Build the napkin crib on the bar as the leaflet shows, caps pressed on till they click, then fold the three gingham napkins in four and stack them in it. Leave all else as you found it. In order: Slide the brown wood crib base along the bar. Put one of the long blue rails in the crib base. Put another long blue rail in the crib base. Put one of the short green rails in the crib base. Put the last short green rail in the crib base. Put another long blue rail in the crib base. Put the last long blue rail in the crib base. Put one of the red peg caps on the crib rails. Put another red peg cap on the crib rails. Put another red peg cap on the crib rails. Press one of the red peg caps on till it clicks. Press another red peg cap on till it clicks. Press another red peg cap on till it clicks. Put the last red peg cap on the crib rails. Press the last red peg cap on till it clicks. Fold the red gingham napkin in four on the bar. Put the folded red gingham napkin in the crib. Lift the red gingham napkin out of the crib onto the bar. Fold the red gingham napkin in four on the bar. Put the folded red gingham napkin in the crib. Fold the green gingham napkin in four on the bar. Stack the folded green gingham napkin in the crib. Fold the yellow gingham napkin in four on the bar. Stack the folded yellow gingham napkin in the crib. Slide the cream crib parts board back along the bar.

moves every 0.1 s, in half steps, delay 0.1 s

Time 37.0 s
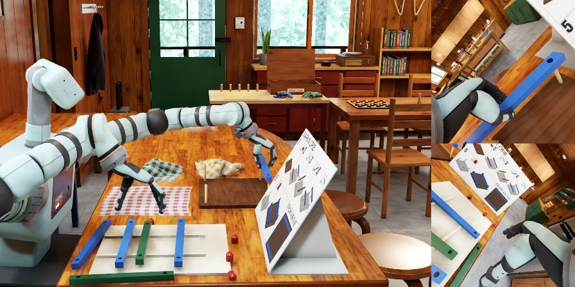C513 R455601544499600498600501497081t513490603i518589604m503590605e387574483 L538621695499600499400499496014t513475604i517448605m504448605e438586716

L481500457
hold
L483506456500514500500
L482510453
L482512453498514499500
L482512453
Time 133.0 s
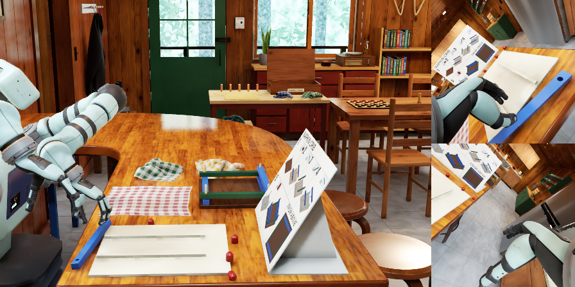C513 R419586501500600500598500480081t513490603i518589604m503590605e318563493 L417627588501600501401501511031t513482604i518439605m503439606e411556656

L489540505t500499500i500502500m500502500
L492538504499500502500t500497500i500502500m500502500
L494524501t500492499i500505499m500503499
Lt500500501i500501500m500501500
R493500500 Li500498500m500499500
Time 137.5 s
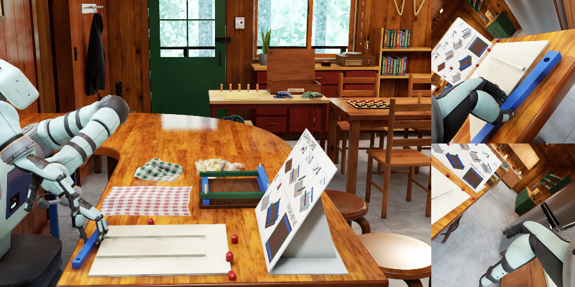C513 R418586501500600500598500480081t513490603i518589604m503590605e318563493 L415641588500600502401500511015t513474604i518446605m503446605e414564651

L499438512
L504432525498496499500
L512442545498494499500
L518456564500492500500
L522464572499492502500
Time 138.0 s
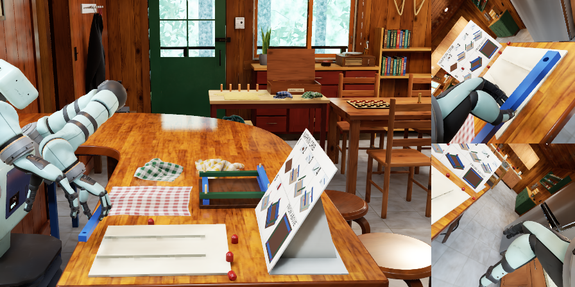C513 R418586501500600500598500480081t513490603i518589604m503590605e318563493 L418625596500600502400500507015t513474604i517446605m503446605e411554661

L524468573497492500500e515528602
L521468574498492499500e509530600
L521468574500492500500e503532596
L522468572500492500500
L524472573500492500500
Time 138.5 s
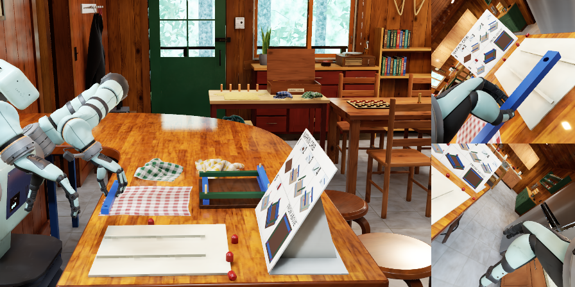C513 R418586501500600500598500480081t513490603i518589604m503590605e318563493 L426616617500600500400500499015t513474604i517446605m503446605e408552685

L526484577500494500500
L529494577
L531498577
L531500577
L531500577
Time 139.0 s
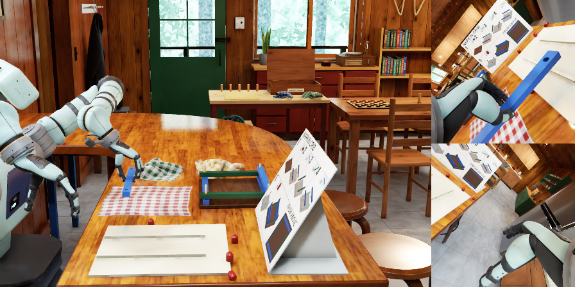C513 R418585501500600500598500480081t513490603i518589604m503590605e318563493 L435613638499600499400499496015t513474604i517446605m503446605e401557710

L530500575
L530500575
L531500577
L530502578
L531502577
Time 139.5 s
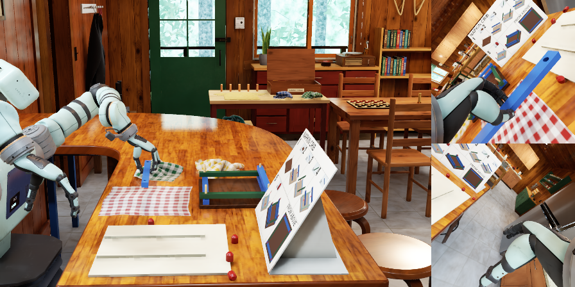C513 R418585501501600500598500480081t513490603i518589604m503590605e318563493 L445614659500600499400500496015t513474604i517446605m503446605e388567728

L531500577
L531500577
L531500577
L531500577
L527500566
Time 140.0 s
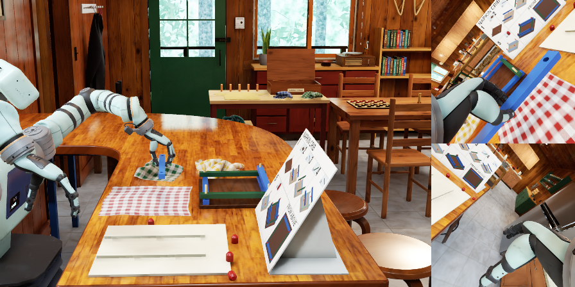C513 R418585501500600500598500480081t513490603i518589604m503590605e318563493 L455614681500600499400500496015t513474604i517446605m503446605e376572737

L522500555
L515500540t500488496m500506498
L507500527
L501500513
hold
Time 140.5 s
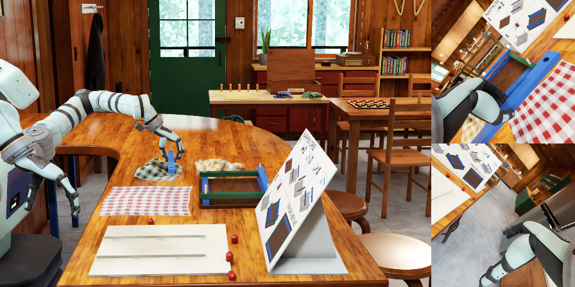C513 R418585501500600500598500480081t513490603i518589604m503590605e318563493 L460614693500600499400500496015t513474604i517446605m503447605e371574740

L496498499
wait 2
B508500500
B522500500
L504504501502500501500 B536500501
B545500501
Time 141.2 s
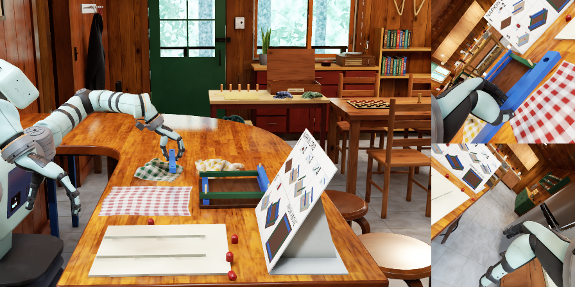C513 R420585501501600500598499480081t513490603i518589604m503590605e322563493 L462613693501600499400501496015t513474604i517446605m503447605e376574739

B547500501
B542500501
R478496499 B531500500
B515500500
hold
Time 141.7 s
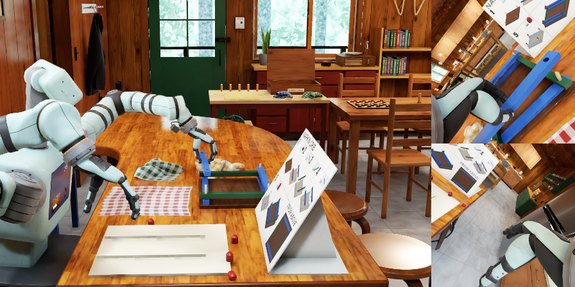C513 R448586501499600500598501480081t513490603i518589604m503590605e344563493 L489616692499600500400499496015t513474604i517446605m503447605e397574739

hold
R489500495
hold
hold
hold
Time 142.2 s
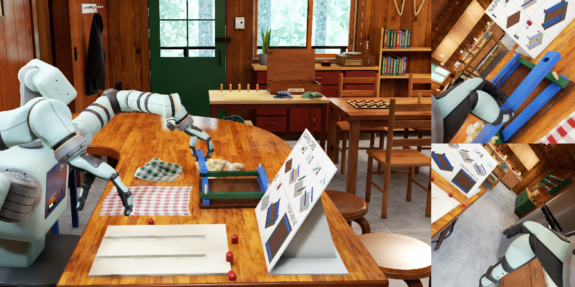C513 R445585501501600500598499480081t513490603i518589604m503590605e345563492 L486614693500600500400500496015t513474604i517446605m503447605e398574739

hold
L487494501
R486498499
R491500499 L494502498
hold
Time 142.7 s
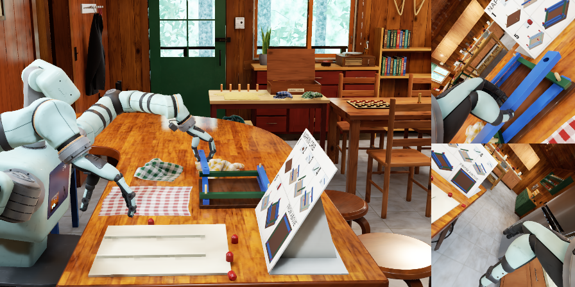C513 R445585501501600500598499480081t513490603i518589604m503590605e345563493 L487614693500600500400500496015t513474604i517446605m503447605e398574739

hold
hold
hold
R490500497 Lt499488497m501505498
L496502502500502500500
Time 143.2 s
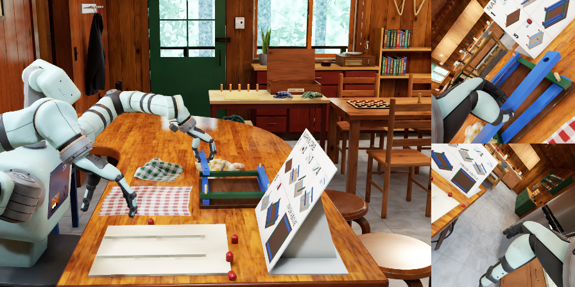C513 R446585501500600500598500480081t513490603i518589604m503590605e345563493 L487615692500600500400500496015t513474604i517446605m503447605e399574739

L500508500503504500500
L504512498503506500500
L504516498503508500500
L501520498503506500500t501487496
L497522500
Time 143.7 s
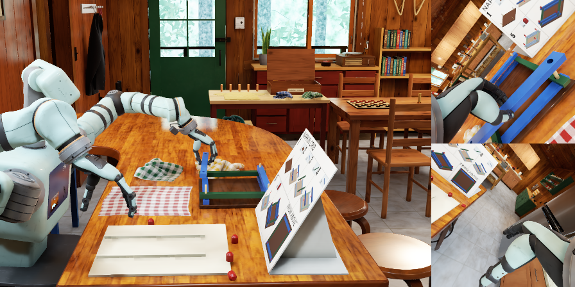C513 R446585501500600500598500480081t513490603i518589604m503590605e345563492 L488617692500600502400500500015t512475604i517447605m504447605e400575739

L496518499
L496512499
hold
L496502502
hold
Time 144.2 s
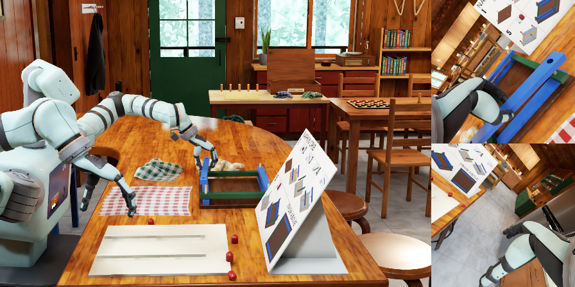C513 R446585501500600500598500480081t513490603i518589604m503590605e345563493 L489622692500600503400500501015t512475604i517447605m504447605e400576739

hold
hold
Lt502487496
hold
L500498500
hold
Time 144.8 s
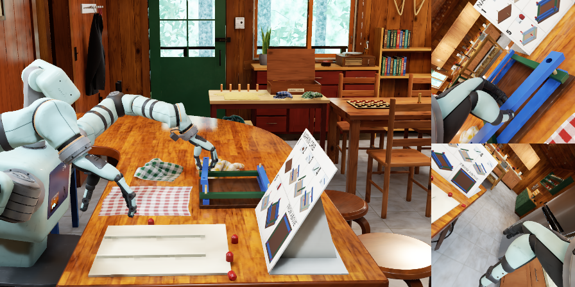C513 R446585501500600500598500480081t513490603i518589604m503590605e345563493 L489622692500600503400500501015t512475604i517447605m504447605e400576739

L497500500
hold
hold
L494500501500498500500
L496500499500496500500
L496500499501494498500
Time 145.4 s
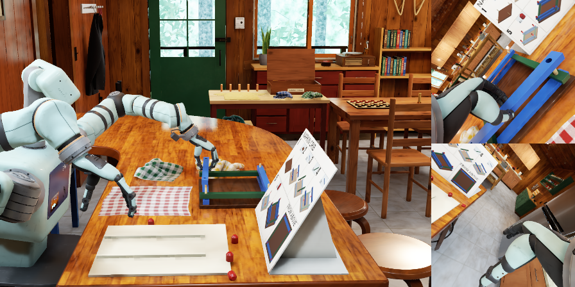C513 R446585501500600500598500480081t513490603i518589604m503590605e345563493 L489622692500600503400500500015t512475604i517447605m504447605e401576739

L497500500503494500500
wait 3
L494500501
hold
Lt503486496
hold
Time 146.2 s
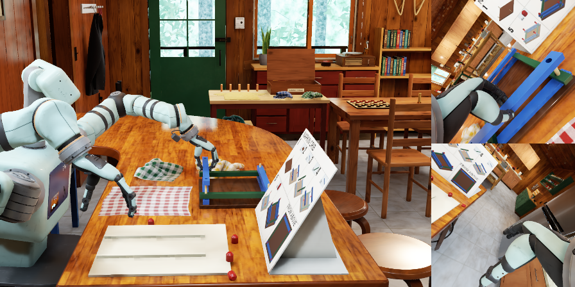C513 R446585501500600500598500480081t513490603i518589604m503590605e345563493 L489622692499600504400500497015t512475604i517447605m504447605e402576738

hold
L496500499
L496500499498500499500
L496502499
L496506499t500487496
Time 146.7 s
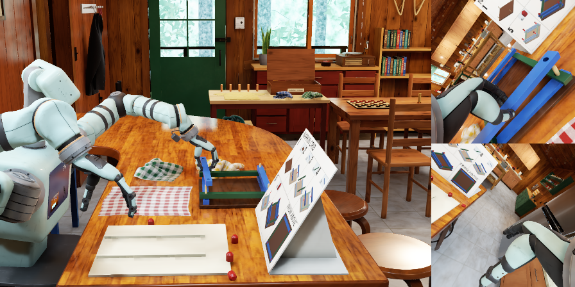C513 R446585501500600500598500480081t513490603i518589604m503590605e345563493 L489622692500600504400500497015t514474604i517446605m504447605e402576738

L496508499
L496508499
L496508499
L494510501
R494502498 L496514502499500502500
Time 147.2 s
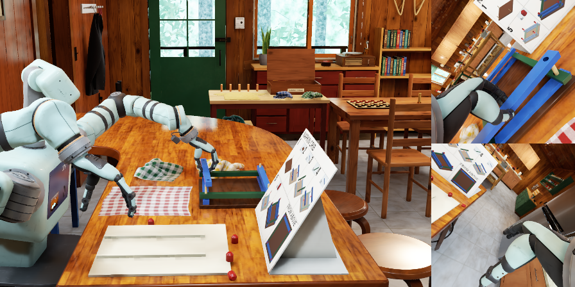C513 R446585501501600500598500480081t513490603i518589604m503590605e345563492 L489623692500600504400500497015t513474604i517446605m504447605e402576738

L497502500500500500500
L497496500500500500500
hold
hold
hold
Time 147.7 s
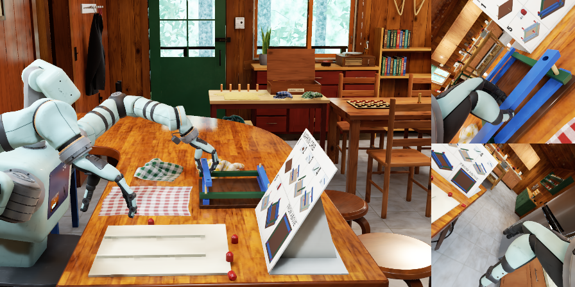C513 R446586501500600500598500480081t513490603i518589604m503590605e345563492 L489624692499600504400500497015t513474604i517446605m504447605e402576738

hold
hold
L496502502
L496502502500502500500
hold
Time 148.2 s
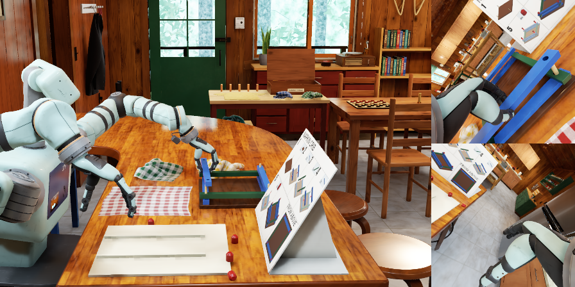C513 R446585501500600500598500480081t513490603i518589604m503590605e345563493 L489624692500600504400500497015t513474604i517446605m504447605e402576738

L494500501498502499500
hold
L494502501500502500500
L496502499500504500500
hold
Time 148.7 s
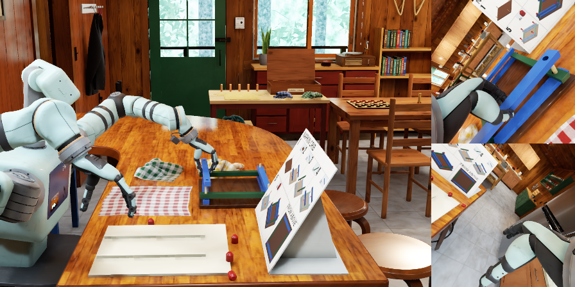C513 R446585501500600500598500480081t513490603i518589604m503590605e345563493 L489624692500600503400500499015t513474604i517446605m504447605e401577739

L496500502500502500500
L494500501500502500500
L494500501500502500500
L494502501500502500500
hold
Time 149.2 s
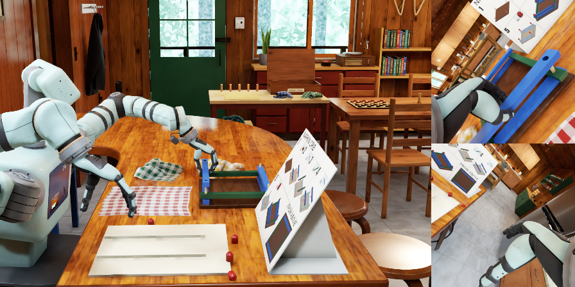C513 R446585501500600500598500480081t513490603i518589604m503590605e345563493 L489624692500600504400500501015t513474604i517446605m504447605e401577739

L497500500
hold
hold
hold
hold
L496504499
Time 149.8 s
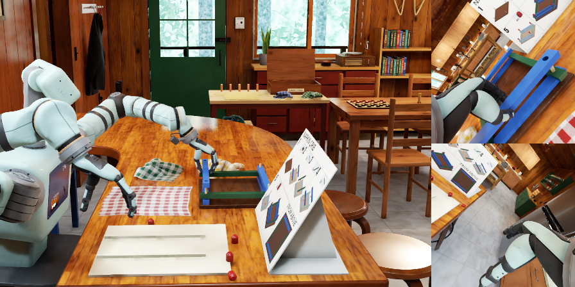C513 R446585501500600500598500480081t513490603i518589604m503590605e345563493 L489625692500600504400500502015t513474604i517446605m504447605e401577739

L496508499
L494512501
L494512501
L497510500
L497510500
